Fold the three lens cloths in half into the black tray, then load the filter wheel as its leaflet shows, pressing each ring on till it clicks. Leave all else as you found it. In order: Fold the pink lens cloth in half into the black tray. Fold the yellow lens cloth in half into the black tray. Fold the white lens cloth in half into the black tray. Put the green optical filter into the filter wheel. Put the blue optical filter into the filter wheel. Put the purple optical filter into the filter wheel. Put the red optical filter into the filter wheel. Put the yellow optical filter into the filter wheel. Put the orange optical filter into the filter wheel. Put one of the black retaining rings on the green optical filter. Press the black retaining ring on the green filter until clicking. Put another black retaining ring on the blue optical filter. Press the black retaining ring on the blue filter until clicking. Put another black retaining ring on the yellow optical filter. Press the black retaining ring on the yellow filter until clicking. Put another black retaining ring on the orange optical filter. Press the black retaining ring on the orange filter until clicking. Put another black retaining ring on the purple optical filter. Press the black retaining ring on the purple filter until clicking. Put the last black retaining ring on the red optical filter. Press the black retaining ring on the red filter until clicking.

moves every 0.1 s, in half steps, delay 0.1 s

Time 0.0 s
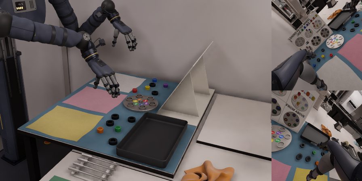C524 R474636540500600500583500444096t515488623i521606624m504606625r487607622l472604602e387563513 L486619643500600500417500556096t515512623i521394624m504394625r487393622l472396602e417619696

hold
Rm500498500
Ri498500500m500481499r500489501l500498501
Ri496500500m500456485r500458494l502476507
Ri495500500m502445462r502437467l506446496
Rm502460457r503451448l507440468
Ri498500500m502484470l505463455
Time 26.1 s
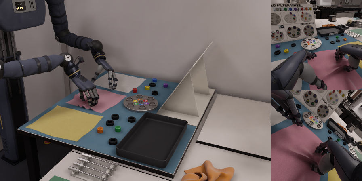C524 R449669578501600500591500458023t516537620i520568624m504581624r487580622l472582609e361615539 L462659607476582448409500542096t515512623i521397625m504394625r488393622l473397603e395620700

R497508500t500506499i500490498m500486499r500488500l500488500
Rt499494504i500496500m500492500r500490500l500490500
R496506502t499491505i500498501m500495501r500492500l500492500
R496508502t499489505i500500501m500497501r500494500
Rt499491503r500496500l500496500
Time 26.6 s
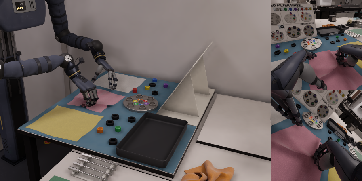C524 R449669578501600500591499458008t516541620i520559623m504569624r487564622l472566609e361615540 L462659607476582448409500542096t515512623i521397625m504394625r488393622l473397603e395620700

Rt499493502i500502501m500497501r500497500l500497500
Rt499494502
Rt500495502i501503501m500498501
Rt500495502
Rr500499500
Ri500501501l500499500
R494510500t500494501
hold
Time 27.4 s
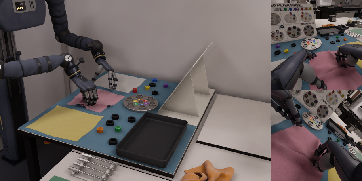C524 R449669578501600500591499458016t516534623i521561625m504569625r487560622l472562609e361615540 L462659607476582448409500542096t515512623i521397625m504394625r488393622l473397603e395620700

R494510500m500497500
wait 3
Rt500505499i500497499m501496499
R493508502t501517495i499491497m501492498
Rt503528488i499485494m501489497
Rt503527487i499483493m500491497r500499500l501499500
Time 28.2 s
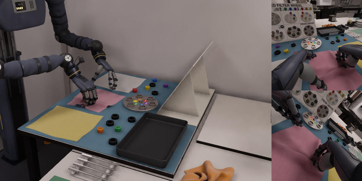C524 R449669578501600500591499458000t516543620i520557624m505561623r487560622l472561609e361615540 L462659607476582448409500542096t515512623i521397625m504394625r488393622l473397603e395620700

R497508500i500485494m500494498r500497500l501498500
Rt503520490l500498500
Rt503521490i499484494m500494499l500498500
R499510502t502521489i498483494r500498500l500498500
Rt502522489m500494499r500498500l500497500
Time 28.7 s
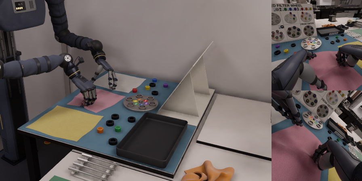C524 R449669578501600500591499458000t516544620i521557624m504558623r487556622l472558609e361615540 L462659607476582448409500542096t515512623i521397625m504394625r488393622l473397603e395620700

Rt503523488i499482493r500497500l500497500
R497510500t503524488i499481493m501494498
Rm501494497r500498500l500498500
R497510497t504525487i500480492m501493497
Rt505526486r500498500l500498500
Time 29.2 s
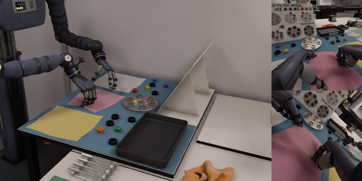C524 R449668578501600500591499458000t515543621i520556625m504557624r487553622l472555609e361615540 L462659607476582448409500542096t515512623i521397625m504394625r488393622l473397603e395620700

Rm500493497
Ri497480491m500494498
R497510503t504524487r500499500l500499500
R497508503
R497508503m500493497
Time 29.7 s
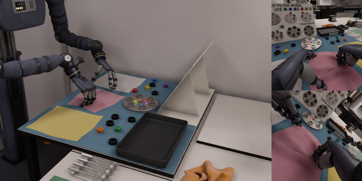C524 R449668578501600500591499458000t516547621i524555625m504555624r487551622l472553609e361615539 L462659607476582448409500542096t515512623i521397625m504394625r488393622l473397603e395620700

Ri496480491r500499500
Rt504524487l500499500
hold
Ri499479490
hold
R497506497502500501500t505524486m501493497 L500502497503500500500t500488501i500507500m500508500r500508500l500507504
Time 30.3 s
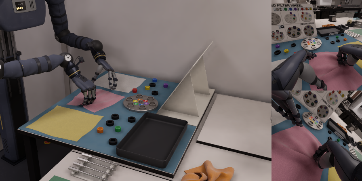C524 R449668578501600500591499458000t514547621i522555626m503555624r487550622l472552609e361615539 L462659607476582448409500542096t515512623i521397625m504394625r488393622l473397603e395620700

R497504500506500500500 L500502497507500498500t500484501i500511500m500512500r500512500l500510505
R497500497511500496500t505523487r500499500 L500502497511500494500t500486501i500512500m500512500r500511500l500510505
R497498497515500495500i497480491 L497502497515500492500t500488500i500511500m500512500r500511500l500511503
R497496497519500490500 L497502497521500492500t500494500i500512500m500512500r500512500l500510501
R497494497523500489500m501492496l501499500 L497504495526500488500t500495500i500505500m500511500r500511500l500506500
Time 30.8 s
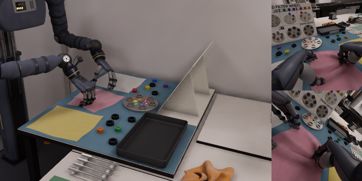C524 R448668578504600509591500458000t514550620i523552625m503555624r487549622l472552609e357616537 L462660607480587456409500542066t515493625i521413626m504410625r488410622l473413609e394622696

R495496496529502488500t505522487m501491496 L498506493529500485500t500496500i500504500m500505500r500505500l500502500
R497496495532502485500r500499500 L498506493532500485500i500502500m500504500r500503500
R497496495532500485500l500499500 L497506495533500487500t500501500i500501500m500501500r500502500e504510469
R497494495530500487500 L495504493532500485500t500492499i500505499m500504499e517506480
R498496496526500488500 L498504493527500487500t500498500i501501500m500501500e520504486
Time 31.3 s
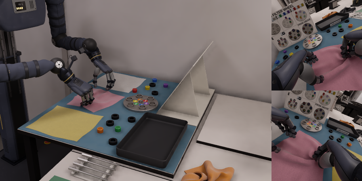C524 R448666578516592535591501458000t513550620i523550625m503555625r487548622l473551609e347615532 L461661606491598482409500542055t515489625i520419625m504419625r488419622l473417609e394624688

R498496496522500490500t506522488 L500504497523500489500t500491499i500505500m500503500
R498496496518500492500 L500504497518500492500t500502500i500498500m500499500
R497498497514500493500 L497504497514500493500m500499500
R498498499508500497500 L497502497508500497500
Rm502489495
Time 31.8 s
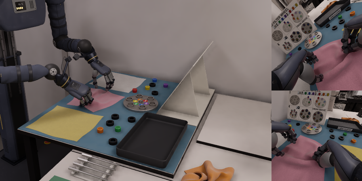C524 R448665578522584550591501458000t513552619i522547623m502556625r487548622l472550609e342615529 L461662606500600499409500542050t515485624i521420625m504420625r488419622l473417609e396625684

hold
hold
hold
L500504500
L500508500
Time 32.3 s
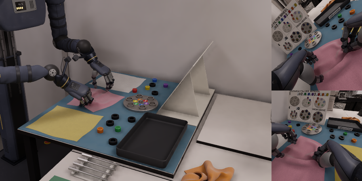C524 R448665578522583550591501458000t513552619i522547623m503557625r487548622l472550609e342614529 L461662606500600500409500542051t515486624i521419625m504420625r488419622l473417609e396625684

L500512500
L498514499
L498516499
L498516499
L498514499e508498507
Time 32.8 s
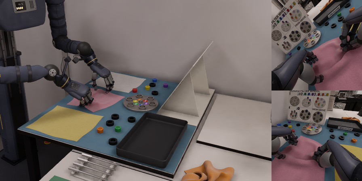C524 R448665578522583550591501458000t513552619i522547623m503557625r487548622l472550609e342614529 L461666606500600500409500542051t515486624i521419625m504420625r488419622l473417609e395625684

L497510500e514498512
hold
hold
hold
hold
L500504500
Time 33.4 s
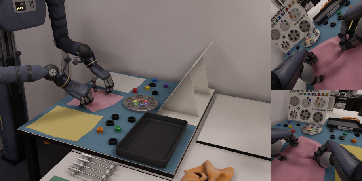C524 R448665578522583550591501458000t513552619i522547623m503557625r487548622l472550609e342615529 L461668606500600500409500542051t515486624i521419625m504420625r488419622l473417609e397625685

L500508500
L500508500
L500508500
hold
Lm500499501
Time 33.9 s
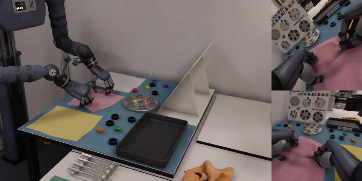C524 R448665578523583550591501458000t513552619i522547623m503557625r487548622l472550609e342615529 L461668606500600500409500542052t515487624i521420625m504421625r488419622l473417609e397625685

Li500500501
Lm500498501
hold
Li501499500
Lt500500501
Lm500497501
hold
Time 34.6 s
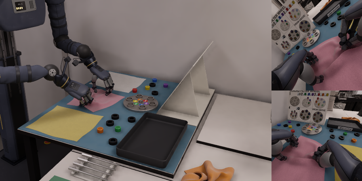C524 R448665578522583550591501458000t513552619i522547623m503557625r487548622l472550609e342615529 L461668606501600499409501542051t515487625i521420626m504421625r488419622l473417609e397625685

hold
Lt500496500i500505500m500504500r500505500l500504500
Lm500505500
Li499505500m500505500r500505500l500504500
L499508502t500495500i500506500m500505500r500505500l500504500
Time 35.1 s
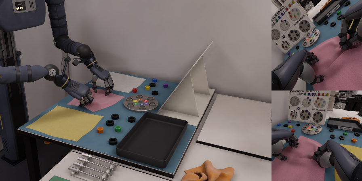C524 R448665578522583550591501458000t513552619i522547623m503557625r487548622l472550609e342615529 L461668606500600500409500542049t515487625i521423626m504423625r488424622l473421609e397625685

Li500506500m500505500r500505500l500504500
Li500506500m500505500r500505500l500504500
Lt500494500i500507500m500506500r500505500l500504500
Lt500494499m500506499r500505500l500504500
Lt500493499i500502499m500506500r500505500l500504500
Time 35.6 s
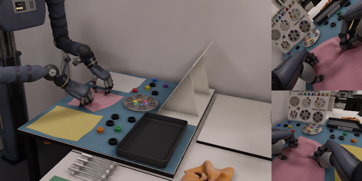C524 R448665578522583550591501458000t513552619i522547623m503557625r487548622l472550609e342615529 L461668606501600499409501542040t515484625i521427626m504430625r488432622l473428609e397625685

Lt500493499i500502499m500505500r500505500l500504500
Lt500494500m500505500r500506500l500505500
Lm500501500r500506500l500505500
Lt500495500r500506500l500505500
L497510503t500493500r500506500l500506500
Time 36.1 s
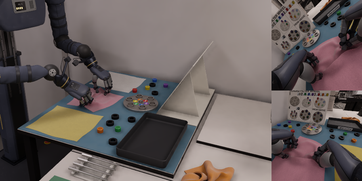C524 R448665578523583550591501458000t513552619i522547623m503557625r487548622l472550609e342615529 L461668606501600499409501542033t515478625i521429625m504431626r488442622l472436609e397625685

L499510502r500506500l500506500
Lt501492498i500503499m500503499r500495500l500498500
Lt502478494i499511498m500508498
L502508501t504465487i499518495m501511496l500497500
L502506501t504465486i499517495m501510497
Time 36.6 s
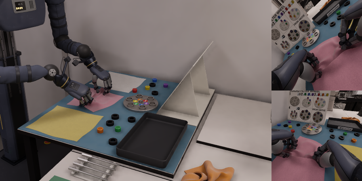C524 R448665578522583550591501458000t513552619i522547623m503557625r487548622l472550609e342615529 L461669606500600500409500542004t516458620i520439623m504438624r488438622l472435610e397625685

Li500513496m500508498r500501500l500502500
L497506500t502485492m500506498r500503500l500503500
Lt502485493i500514496m500507498r500504500l500504500
Lt502484492i499515495m500507498
L497508500t502483492i499515495m500508498r500503500l500503500
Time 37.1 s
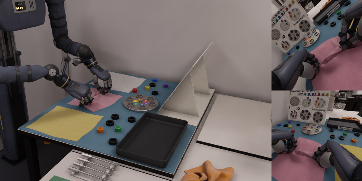C524 R448665578522583550591501458000t513552619i522547623m503557625r487548622l472550609e342615529 L461669606501600499409501542000t517452618i520440624m504443624r488442622l472440610e397625685

L497510500t502482491i500516494r500503500l500503500
Li500517494m501508497
L499508502t502481490m501509496r500502500l501502500
Lm501509497
Lt502480490i499518493r500502500l500502500
Lt502480489m501509496
Lt502479489i499519493
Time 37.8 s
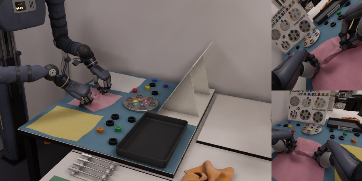C524 R448665578522583550591501458000t513552619i522547623m503557625r487548622l472550609e342615529 L461668606501600499409501542000t517451620i520440625m504444625r488446622l472444610e397625685

L498508499m500510496r500501500l500501500
hold
Li501518493r500502500l500502500
Lm500504499
Lt503484491
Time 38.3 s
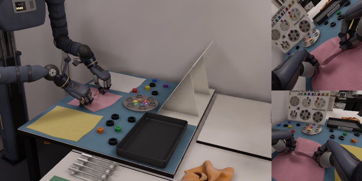C524 R448665578522583550591501458000t513552619i522547623m503557625r487548622l472550609e342615529 L461668606501600500409501541000t517446618i521442625m504452622r488448622l472446610e397625685

Lt503483491i498519492r500501499l501501500
Lt503483490r500501500
Lm501503499r500501500l500501500
Lt504483490i500520492r500501500
hold
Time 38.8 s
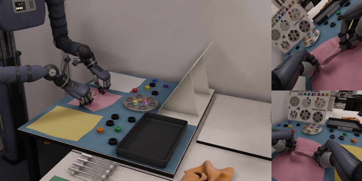C524 R448665578523583550591501458000t513552619i522547623m503557625r487548622l472550609e342615529 L461668605501600499409501542000t516446618i519441625m504453622r488450622l472448610e396625685

Lm500503498
Ll500501500
Lt504482489i502521491
hold
L498506499r500501500
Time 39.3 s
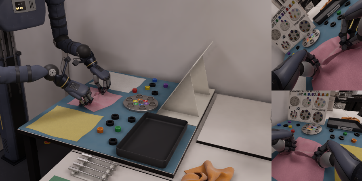C524 R448665578522583550591501458000t513552619i522547623m503557625r487548622l472550609e342615529 L461669606500600500409500542000t517439615i525453622m504454622r488450622l472449610e397625685

R500498500 L500496500499500502500t502490495i495507497m501503499
R500494500498500499500 L499490502t502494496
L500492503497500500500t502494496i496505498
Lt503494496i497508496r500501500l501501500
Li497509495
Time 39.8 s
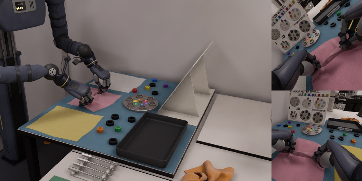C524 R448664578523584550591500458000t513552619i522547623m503557625r487548622l472550609e342615529 L461668606500600498409500542000t515436613i522453622m505454622r488451622l472449610e396625686

L500500500
hold
hold
R500496500 L500496500499500502500i500509496
R500494500499500502500 L500492500
R500492500497500500500 L500488500496500502500
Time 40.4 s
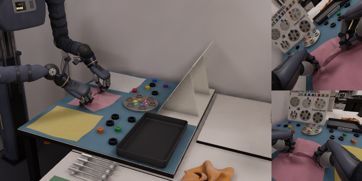C524 R448664578523584550591500458000t513552619i522547623m503557625r487548622l472550609e342614529 L461667606499600498409500542000t515436613i522454621m505455621r488452622l473450610e397625686

R500490500497500500500 L500486500493500502500t503494496i497508496m500502499
R500486500496500502500 L502480501492500503500
R502482501496500502500 L502476501492500503500
R500480503496500502500 L502474501490500505500
R502480501495500503500 L500472500490500505500i499509496
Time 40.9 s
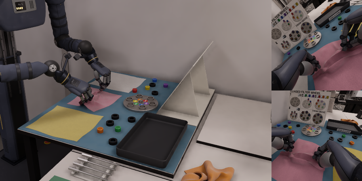C524 R448660578522585547591500458000t513552619i522547623m503557625r487548622l472550609e343614529 L461662606496600491409501542000t514435613i521453622m504455621r488452622l473450610e397624688

R502480501495500503500 L500474500490500505500
R502482501496500502500 L500476500490502505500t503500501i498505498m500500501r500497500l500497500
R500486500496500502500 L502480501493502505500t501507505i498500499m500498501
R500488500 L502484501495500503500t499514508i500496500m499496502
R502490501 L503488500496500502500t499521511i501493501m499494503
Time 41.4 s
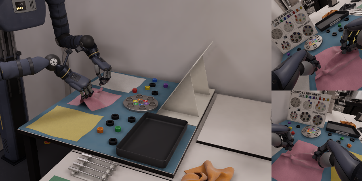C524 R448656578520588543591500458000t513552619i522547623m503557625r487548622l472550609e345614528 L461656606492598483409500542000t514436614i522453622m504455622r488449622l473447610e399624690

R500494500499500502500 L500490500496500502500i501494501
R500496500 L500494500t498521510i501494501
Lt498521510i502495501
Li502495501m499495502
hold
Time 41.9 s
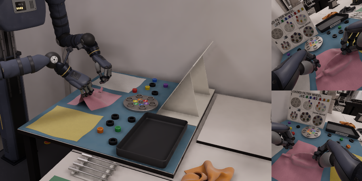C524 R448654578520588543591500458000t513552619i522547623m503557625r487548622l472550609e346613528 L461654606491598481409500542000t514439619i524449621m504453623r488449622l473447610e399624691

Lt497517506i501498501
Li502500501
L502502501503500500500t497522507i503494502m498489503r499493501l498493501
L500504503504502498500t494538507i502478503m499477503r499482501l498480501
L500504503505502497500t494542505i502471502m498470502r500472500l499476501
L502504504505502497500t498535501i500476501m500479500r501480499l501479499
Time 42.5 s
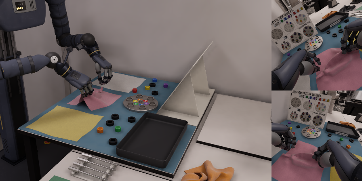C524 R448654578520588543591500458000t513552619i522547623m503557625r487548622l472550609e346613528 L461655606493598484410500543037t509478627i527425624m502427625r487426623l471425611e399624691

L503504503505502497500t502518499i499487500m501485500l502487498
L502504504505502497500t503508499i498495500m500493500r500494499
L502504504505502497500t502502499i497499500m501496500r500496500
L502504504505502497500t502500499i497500500m501499500
L503506503505502497500
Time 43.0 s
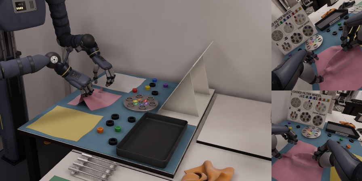C524 R448654578520588543591500458000t513552619i522547623m503557625r487548622l472550609e346613528 L462656607495599489411500545057t513489625i524417624m503418625r488418622l473416609e400623691

L502506504505502497500i498500500m501500500
L502504504505502497500i499500501
L500504503506502500500t501499500
L500506503506502500500
L500506503505502497500t501499499i499501500
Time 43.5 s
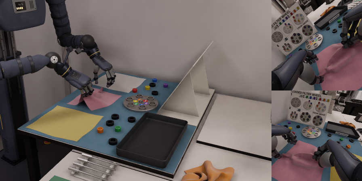C524 R448654578520588543591500458000t513552619i522547623m503557625r487548622l472550609e346613528 L462658608496600494411500546056t514489625i522417625m504418625r488418622l473416609e401624691

L502506501
L502508501501502498500
L500510500
L500514500503500500500
L500518500503500500500t501500500
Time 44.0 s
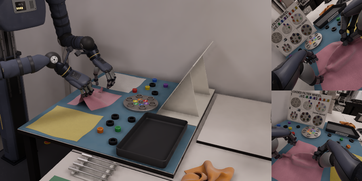C524 R448654578520588543591500458000t513552619i522547623m503557625r487548622l472550609e346613528 L463660609498600496412500547055t514488624i521418625m504418625r488418622l473416609e401624691

L500520500504502498500
L499522502
L500522500
L499520502503500500500
L500516500504500498500
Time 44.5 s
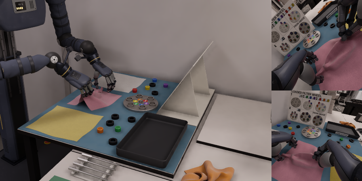C524 R448654578520588543591500458000t513552619i522547623m503557625r487548622l472550609e346613528 L463666609499600499412499548055t515488624i521418625m504418625r488418622l473416609e400624690

L500512500
L500508500
hold
hold
hold
L500502500
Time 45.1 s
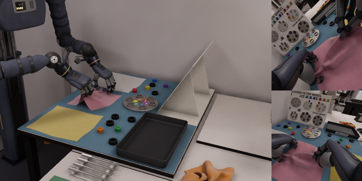C524 R448654578520588543591500458000t513552619i522547623m503557625r487548622l472550609e346613528 L463668609499600500412499548055t515488624i521418625m504418625r488418622l473416609e400624690

hold
L500504500
hold
L500504500
hold
L500504500
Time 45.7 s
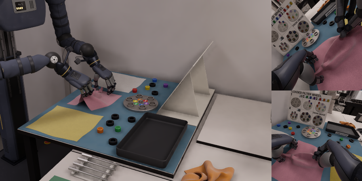C524 R448654578520588543591500458000t513552619i522547623m503557625r487548622l472550609e346613528 L463668609500600500412500548054t515488624i521419625m504419625r488418622l473416609e400624690

L500506500
R500500500
Lm500499501
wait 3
Lt500495500i500505500m500504500r500505500l500505500
L499506502
Lt500495500i500505500m500505500r500505500l500505500
Lt500496500i500505500r500505500l500505500
L497506503502502501500t500496500m500505500r500505500l500505500
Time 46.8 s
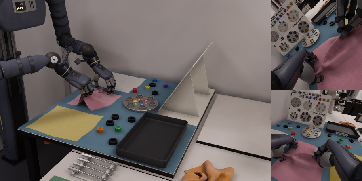C524 R448654578520588543591500458000t513552619i522547623m503557625r487548622l472550609e346613528 L463668609500600500412500548048t515484624i521421625m504421625r488423622l472421609e400624690

Lt500496500i500505500r500505500l500505500
Lt500496500m500504500r500505500l500505500
Lt500496500i500505500m500504500r500505500l500505500
Lt500495500i500501500m500504500r500505500l500505500
Lt500495500m500504501r500505500l500505500
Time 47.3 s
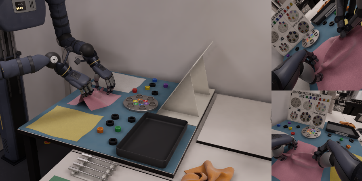C524 R448654578520588543591500458000t513552619i522547623m503557625r487548622l472550609e346613528 L463668609500600500413500549042t515482625i521422626m504427625r488431622l472430609e400624690

Lt500494500m500504501r500505500l500505500
Lt500494500i500501500m500505500r500505500l500505500
Lt500494500m500506500r500505500l500505500
Lt500494500m500501500r500505500l500505500
Lt500493500r500506500l500505500
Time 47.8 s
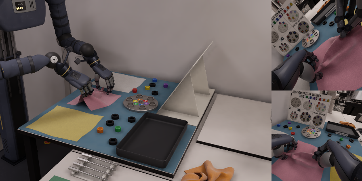C524 R448654578520588543591500458000t513552619i522547623m503557625r487548622l472550609e346613528 L463668609500600500413500549035t515476625i521422626m504431626r488439622l472438609e400624690

Lt500493499r500506500l500505500
L499506502t500492499r500506500l500505500
Lt500492499r500506500l501505500
Lt500495500r500506500l501505500
Lt500496500m500501500r500506500l500505500
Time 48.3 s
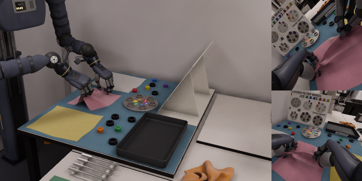C524 R448654578520588543591500458000t513552619i522547623m503557625r487548622l472550609e346613528 L463668609500600500413500549026t515467624i521423626m504430626r488448622l472446609e400624690

Lt500495500l500505500
Lt500494500l500503500
Lt500494500
Lt500493499
Lt500491499
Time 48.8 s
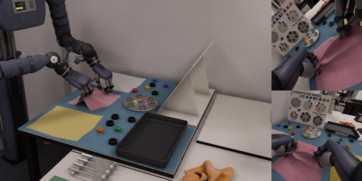C524 R448654578520588543591500458000t513552619i522547623m503557625r487548622l472550609e346613528 L463668609500600500413500549022t515464626i521422626m504430626r488453622l472451609e400624690

Lt500491499
Lt500490499
L504504501i500501500r500497500l500499500
Lt501490496i500504499m500502499r500480500l500483500
Lt501486495i500508499m500506499r500482500l500482500
